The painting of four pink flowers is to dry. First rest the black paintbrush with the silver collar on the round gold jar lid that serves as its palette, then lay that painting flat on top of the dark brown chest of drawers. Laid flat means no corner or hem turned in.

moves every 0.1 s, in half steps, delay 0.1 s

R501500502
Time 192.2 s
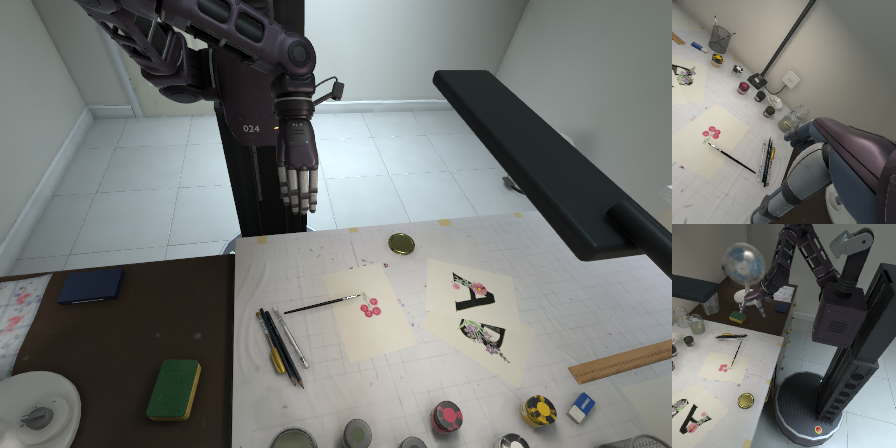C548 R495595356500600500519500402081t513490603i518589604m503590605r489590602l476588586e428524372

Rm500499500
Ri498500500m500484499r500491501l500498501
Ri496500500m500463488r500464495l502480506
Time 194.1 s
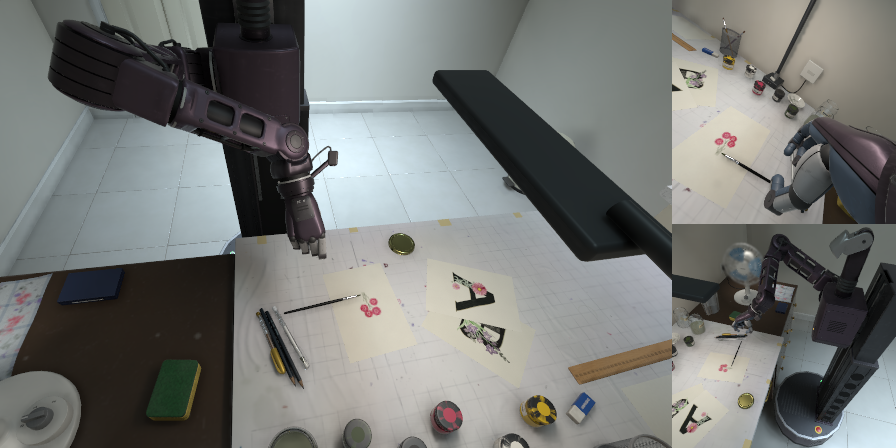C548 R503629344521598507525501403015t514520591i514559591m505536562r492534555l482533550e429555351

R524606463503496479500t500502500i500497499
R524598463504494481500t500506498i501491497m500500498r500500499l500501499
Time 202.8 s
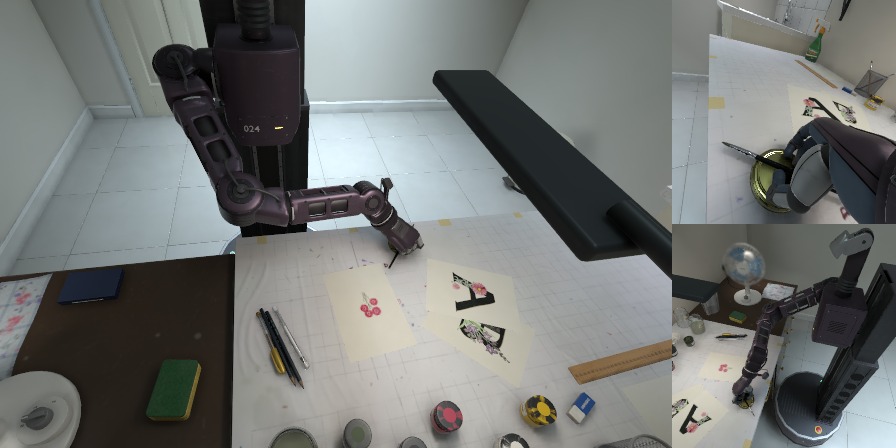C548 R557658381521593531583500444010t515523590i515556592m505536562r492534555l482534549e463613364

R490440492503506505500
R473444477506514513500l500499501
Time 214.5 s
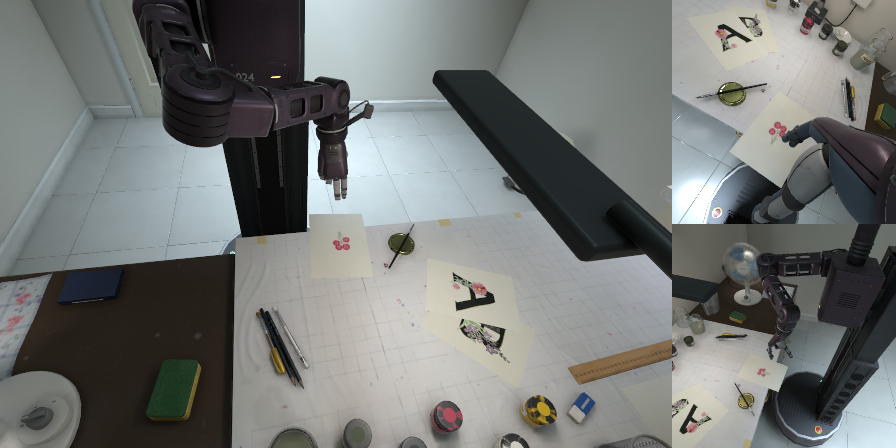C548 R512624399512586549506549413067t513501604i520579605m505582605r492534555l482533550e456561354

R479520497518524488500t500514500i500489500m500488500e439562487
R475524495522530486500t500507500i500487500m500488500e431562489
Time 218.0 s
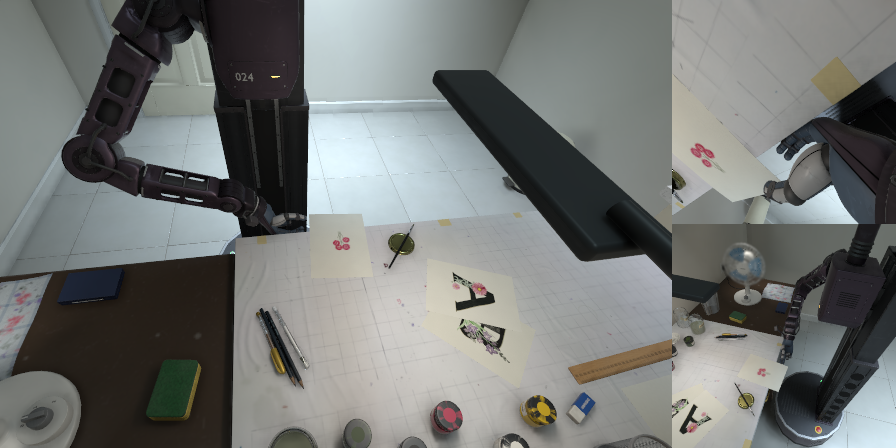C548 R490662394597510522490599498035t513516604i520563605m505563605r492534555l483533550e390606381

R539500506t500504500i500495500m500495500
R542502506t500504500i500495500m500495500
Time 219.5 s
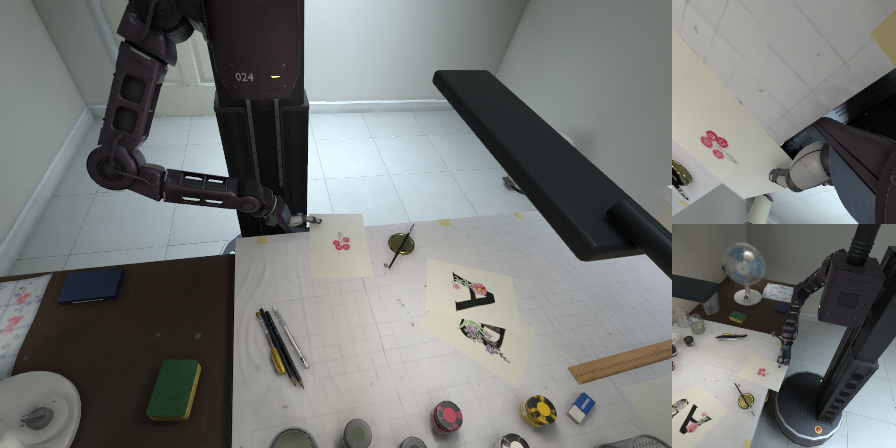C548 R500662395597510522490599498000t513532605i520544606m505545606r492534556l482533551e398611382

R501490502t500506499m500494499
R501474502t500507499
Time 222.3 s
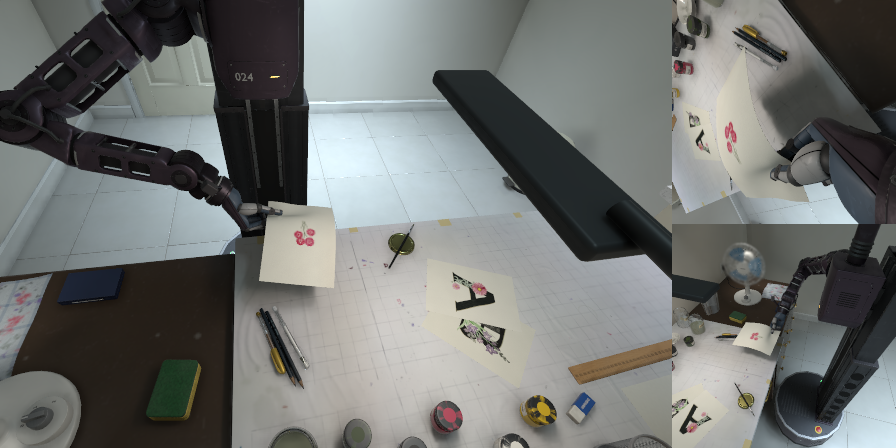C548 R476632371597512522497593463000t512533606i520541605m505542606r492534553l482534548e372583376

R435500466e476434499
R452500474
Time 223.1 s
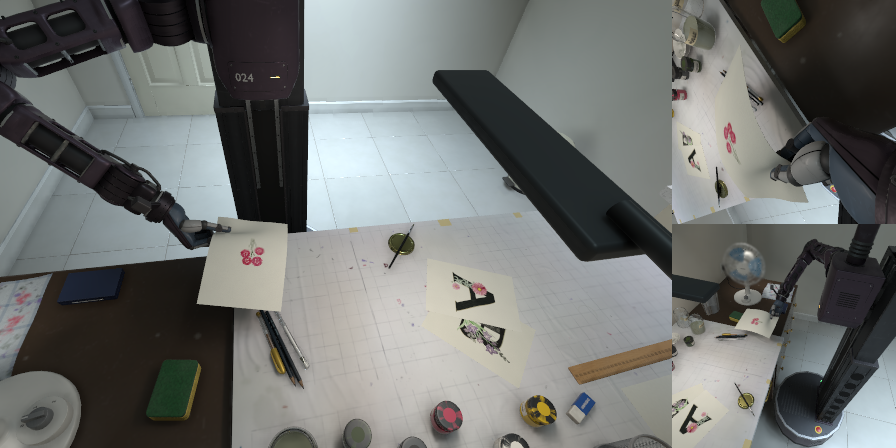C548 R452632358597514522496592461000t512533606i520541605m505542606r492534553l482534548e362564379

R422508464498498501500
R404516457
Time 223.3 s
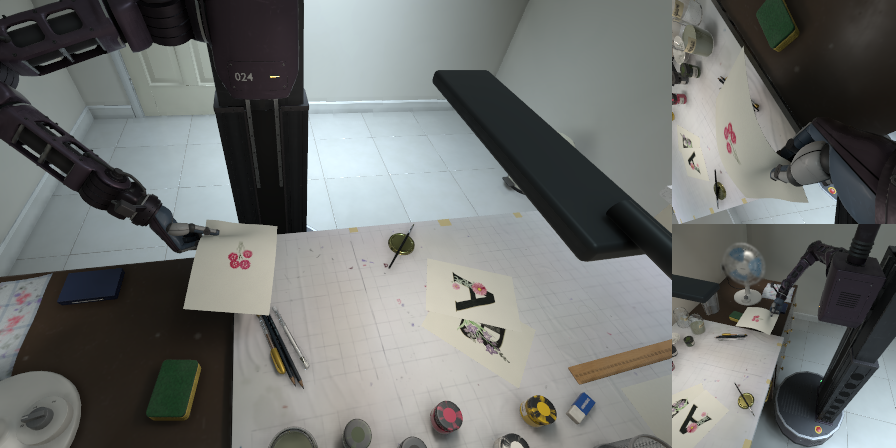C548 R446632355597513522496592461000t512533606i520541605m505542606r492534553l482534548e359565384

R391528456498500504500
R390538462498500504500
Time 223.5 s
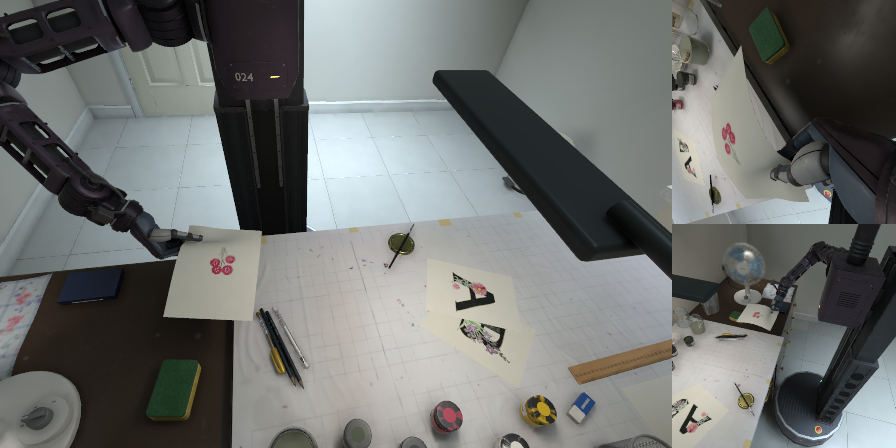C548 R435634350596514523496592461000t512533606i520541605m505542606r492534553l482534548e356566389

R393550467499500506500
R404554473505502508500
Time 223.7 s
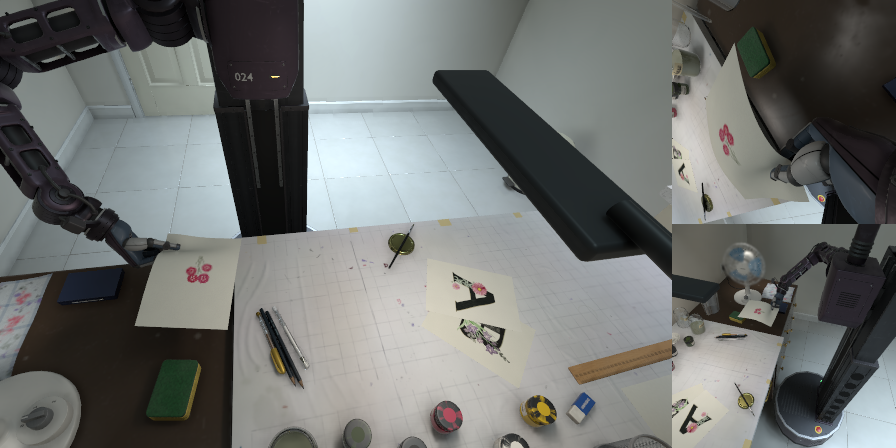C548 R427637347596515523495592461000t512533606i520541605m505542606r492534553l482534548e356566390

R431554485514504515500
R458550498523506521500
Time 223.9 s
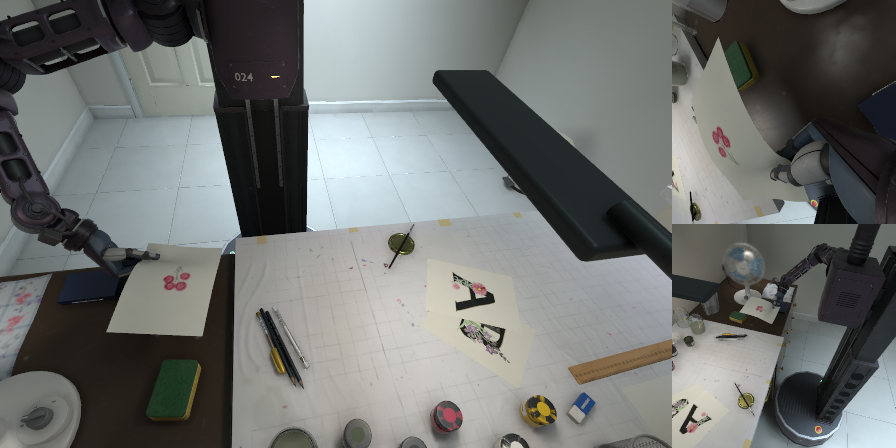C548 R415643344596517522492592462000t512533606i520541605m505542606r492534553l482534548e357569390

R484544508525508524500
R498538511527508523500
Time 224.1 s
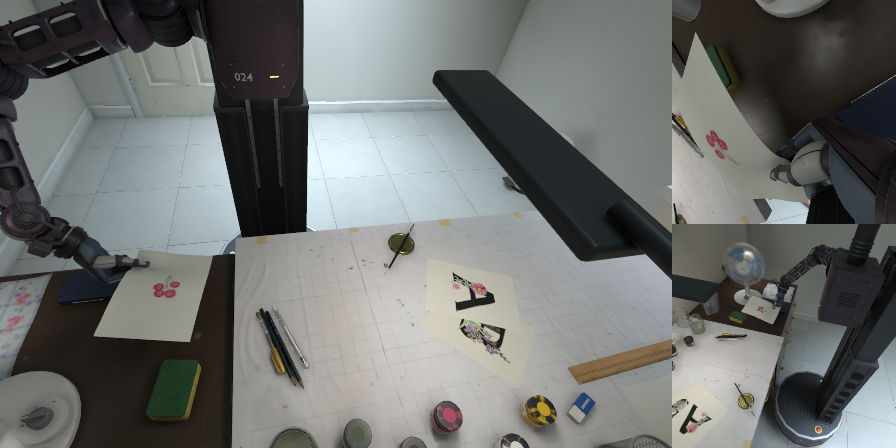C548 R412647344595521522487594468000t512533606i520541605m505542606r492534553l482534548e358569389

R503534512526508521500e516500473
R503530512526508521500
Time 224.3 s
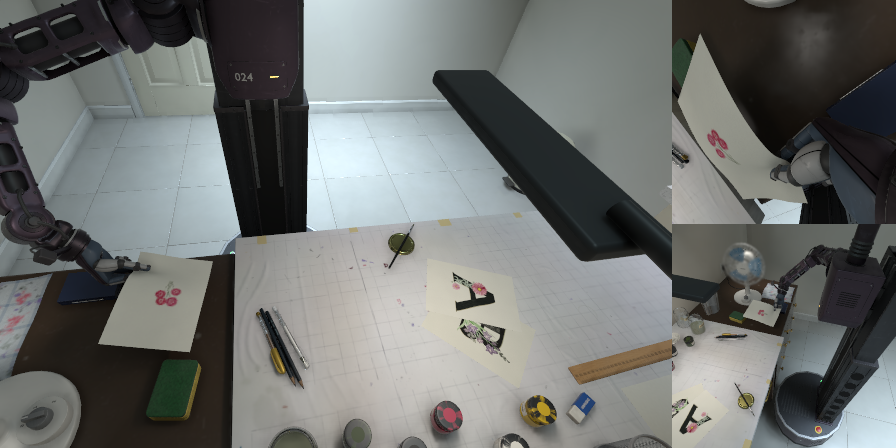C548 R411652345594527521477595479000t512532606i520541605m505542606r492534553l482534548e359570386

R504526509525508520500
R504520509522508519500
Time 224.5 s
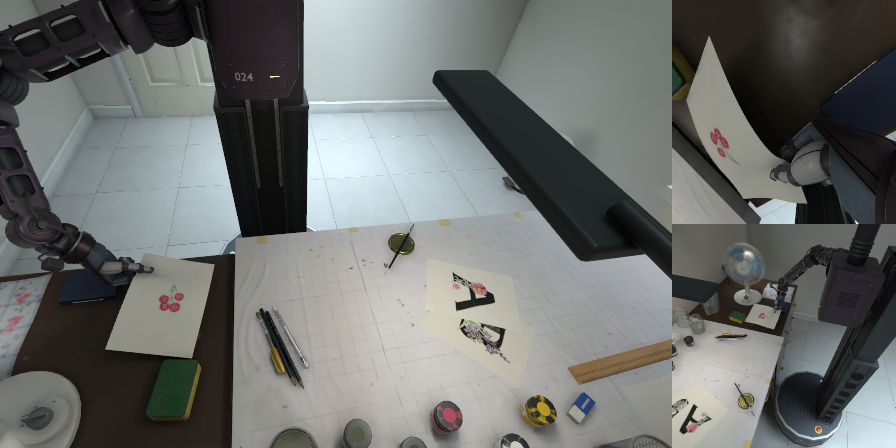C548 R411654346593530521472595486000t512532606i520541605m505542606r492534553l482534548e360570384

R504518507521510518500
R503516508520510516500
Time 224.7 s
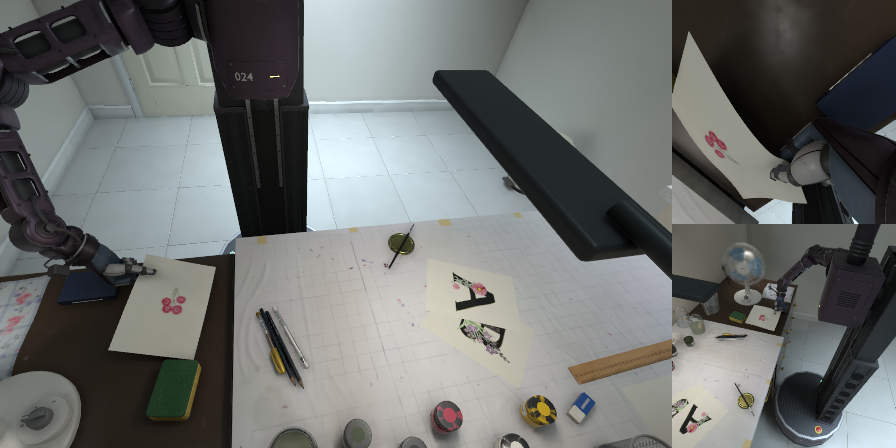C548 R411657347591534521466594494000t512532606i520541605m505542606r492534553l482534548e362570382

R503514505518508512500
R502510503512506511500
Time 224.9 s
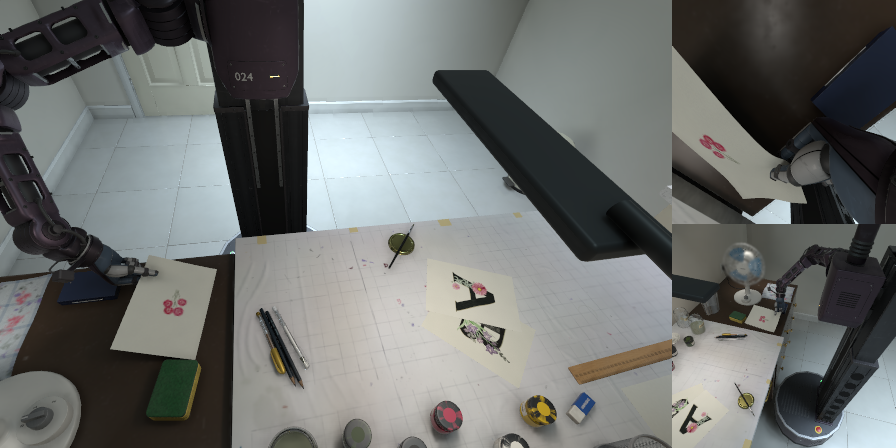C548 R412659347590538521461592501000t512532606i520541605m505542606r492534553l482534548e363570381

R502506503507502507500
hold
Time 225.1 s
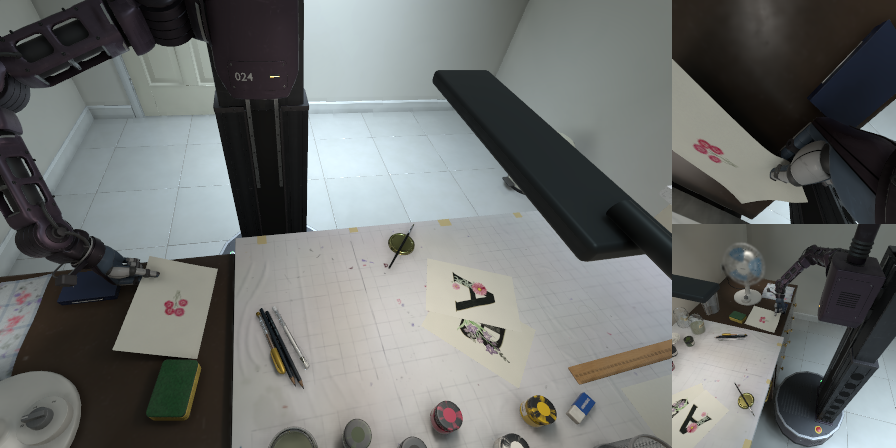C548 R412660348589540521458591506000t512532606i520541605m505542606r492534553l482534548e364570379

hold
hold
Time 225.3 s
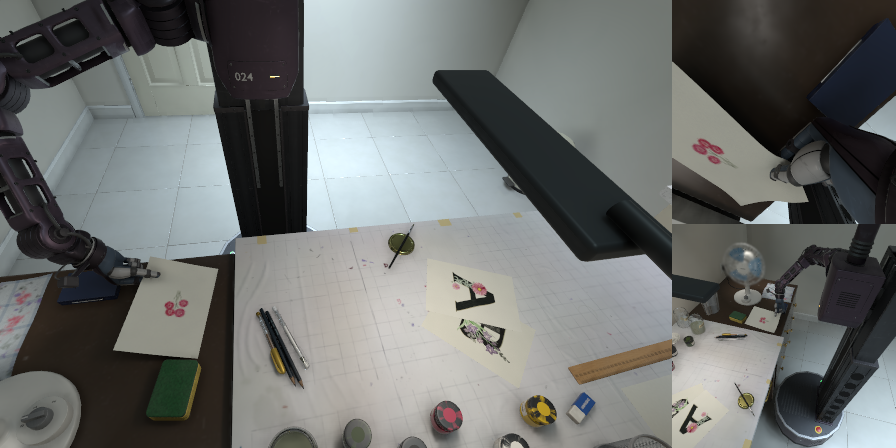C548 R412660348589541521457590508000t512532606i520541605m505542606r492534553l482534548e364570379

hold
hold
R503498501
R503496501
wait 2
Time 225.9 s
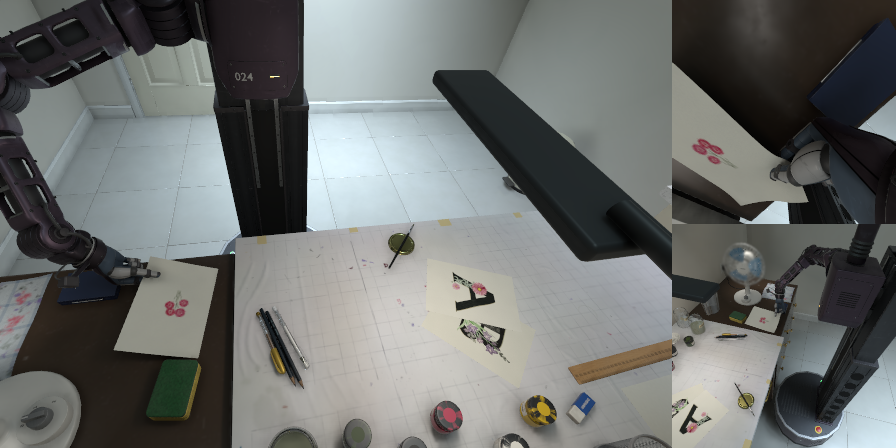C548 R412660348589541521457590508000t512532606i520541605m505542606r492534553l482534548e364570379

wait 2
R501500502497500507500t500507498i499498499m500498498
R500500500494498513500t500497500i501508502m501508501r500500501l501500501
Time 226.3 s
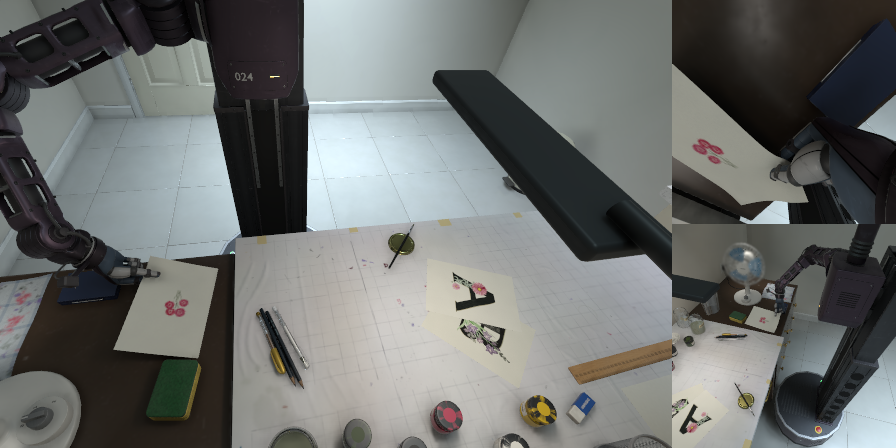C548 R412660348589541521457590508000t512532606i520541605m505542606r492534553l482534548e364570379

R500500500490496521500t500483500i503522502m501519501r500500502l500500501
R500500500487496525500t501478499i501527501m500528500l500500501
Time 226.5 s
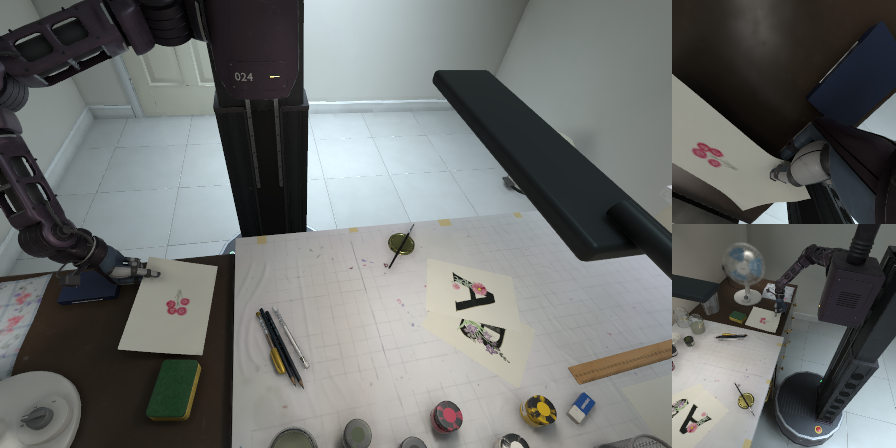C548 R411660348587544521453588506000t512532606i520541605m505543606r492534553l482534548e364569379

R501500502487496528500t500479498i500523499m499521498r500500502l500500501
R501500502487496528500t500487499i498514498m499513498
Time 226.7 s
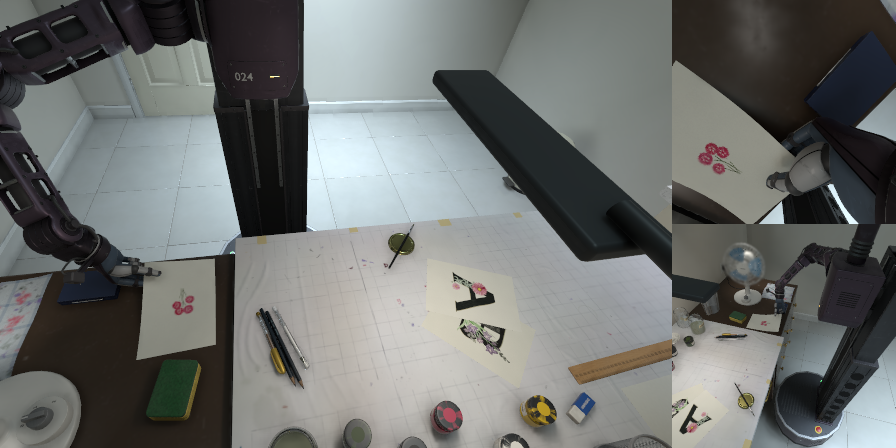C548 R411661348582554520445583501035t513516606i522562607m506564607r492534555l482534549e364566378

R502500499486494526500l500499501e501494497
R500500500486494526500
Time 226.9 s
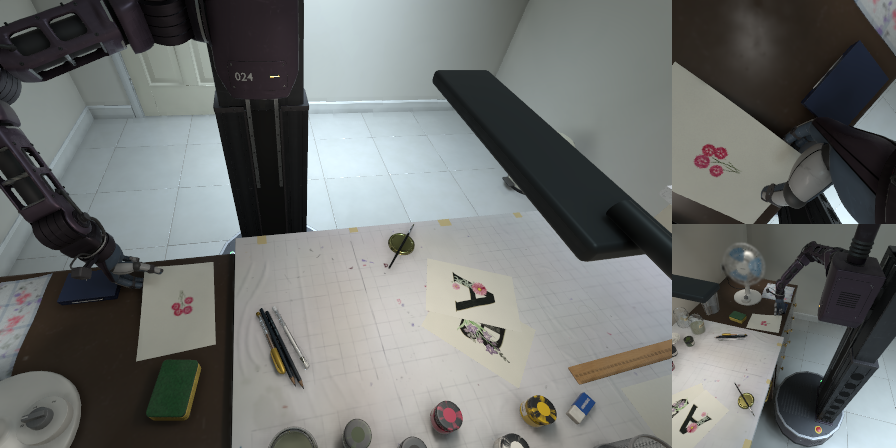C548 R411661348576562518438578496051t512508605i521571606m505571605r492534555l482533549e364565377

R497500499486494523500e498504504
R494500499488494522500
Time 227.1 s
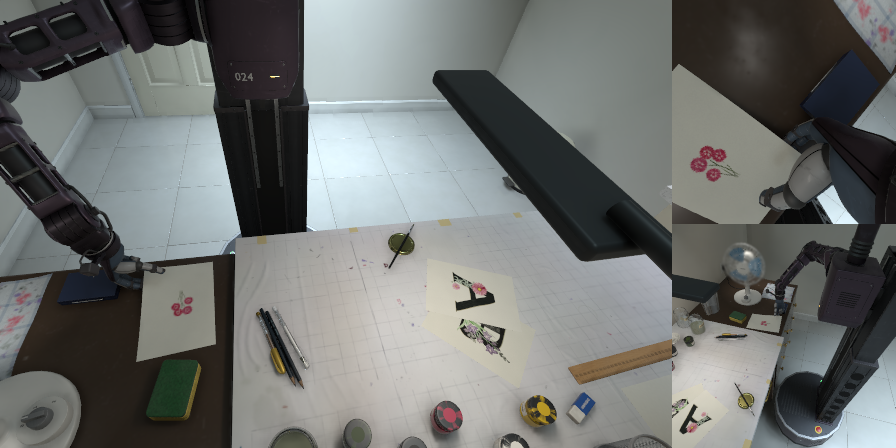C548 R410661348571569517432572492053t512506605i520572606m505572605r492534556l482533550e364565377

R494500499490494521500
R494500499490494521500
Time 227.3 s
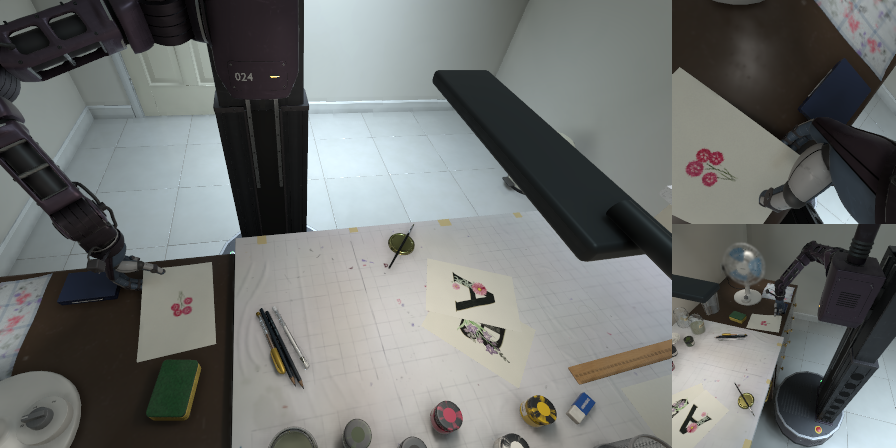C548 R409661347565574516427567488054t512506605i520572605m505572605r492534556l482533550e364566377

R490498499491496520500
R486492497492496517500
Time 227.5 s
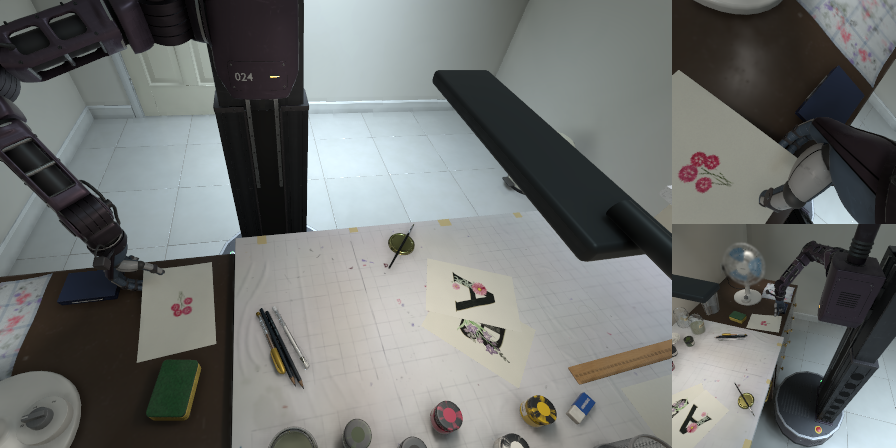C548 R409662347561578515424563485054t512506605i520572605m505572605r492534556l482533550e364565377

R482470497495498508500
R479444497500498496500
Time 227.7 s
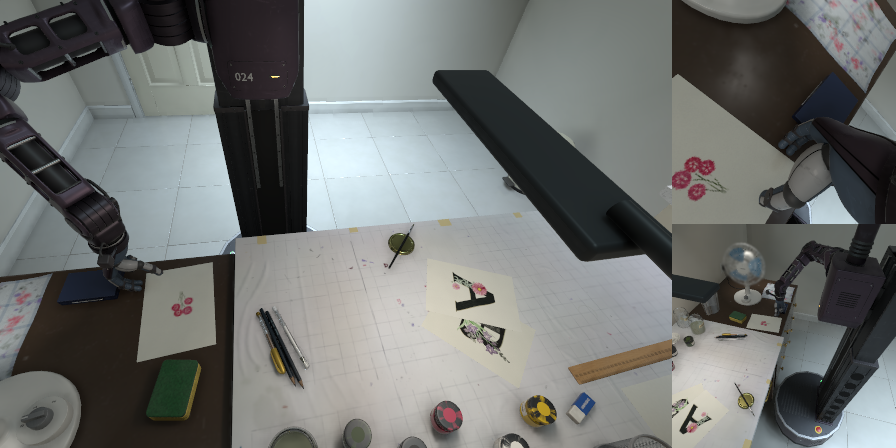C548 R407661347556582513420557482054t512506605i520572605m505572605r492534556l482533550e364564378

R481416496503500486500
R486402497504500483500
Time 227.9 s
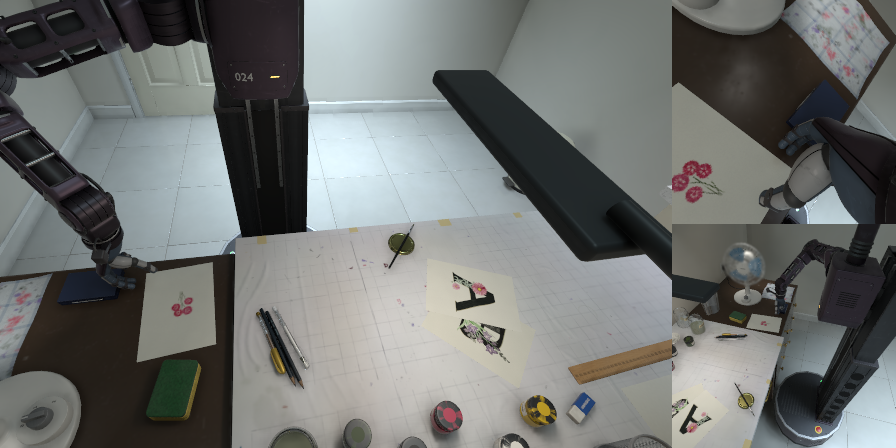C548 R405657346556582513421558482054t512506605i520572605m505572605r492534556l482533550e362563380

R492410498504500483500
R496434500504498488500
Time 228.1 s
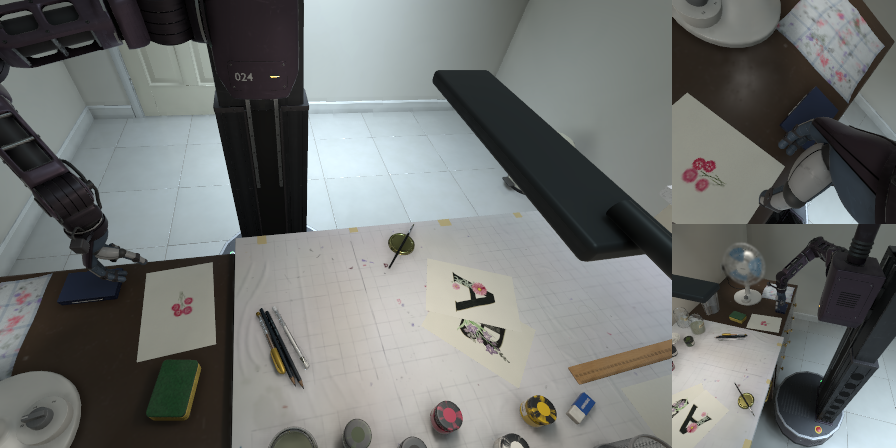C548 R403645346562577514425563482054t512506605i520572605m505572605r492534556l482533550e357558387

R498464501
R502484499501500497500
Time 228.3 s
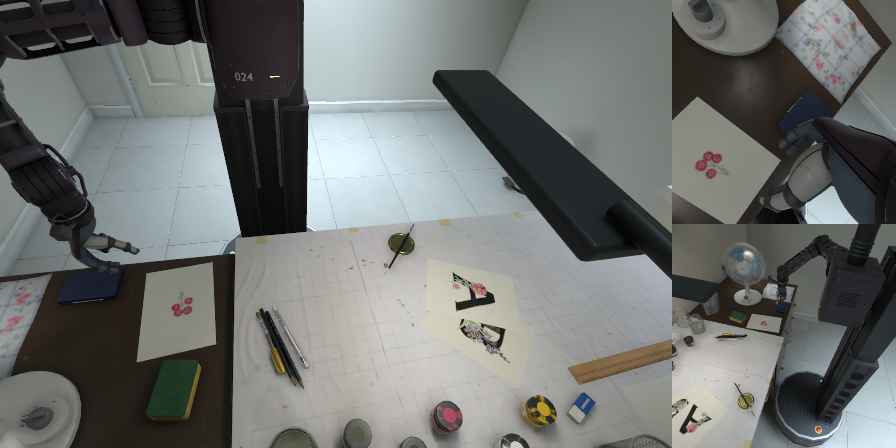C548 R403641346564575515427566483054t512506605i520572605m505572605r492534556l482533550e356557389

hold
hold
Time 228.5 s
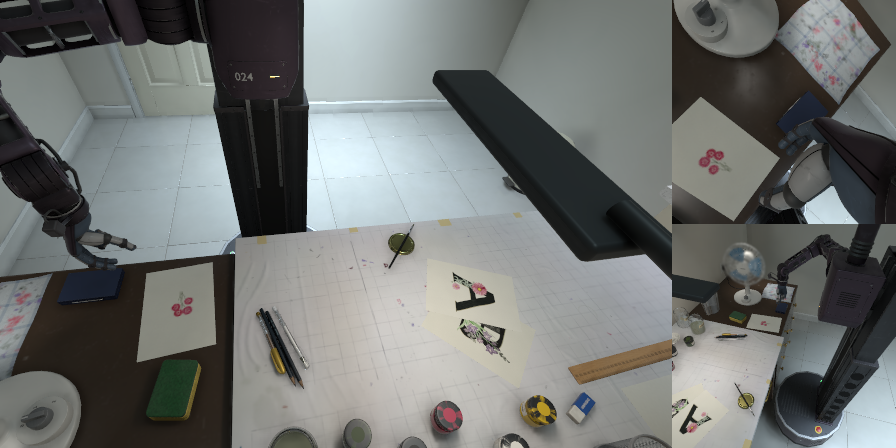C548 R403639346565575515427567483054t512506605i520572605m505572605r492534556l482533550e355557390

hold
hold
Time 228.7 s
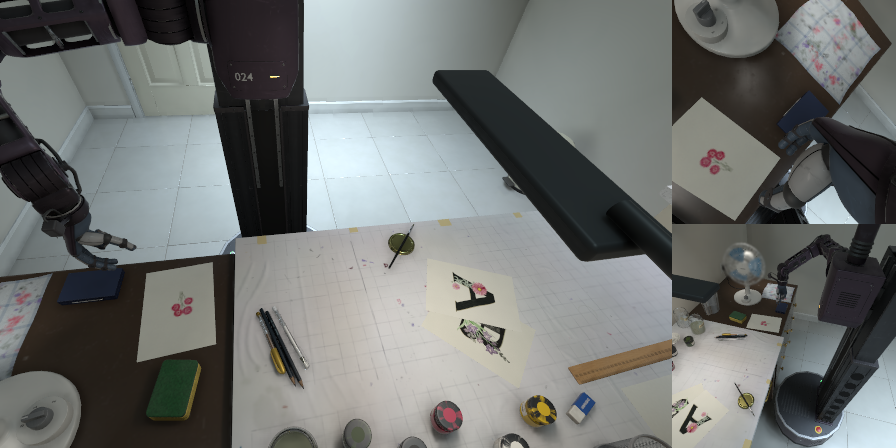C548 R403639346565574515428567483054t512506605i520572605m505572605r492534556l482533550e355557390

hold
hold
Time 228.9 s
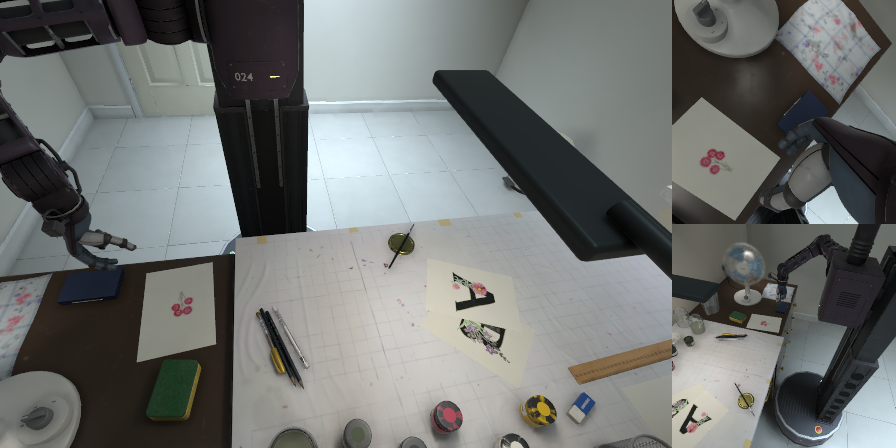C548 R403639346565574515428567483054t512506605i520572605m505572605r492534556l482533550e355557390

hold
hold
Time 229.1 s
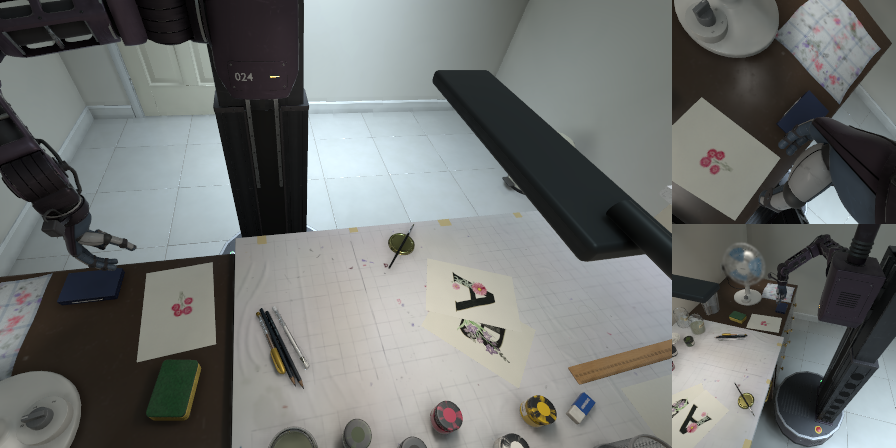C548 R403639346565574515428567483054t512506605i520572605m505572605r492534556l482533550e355557390

hold
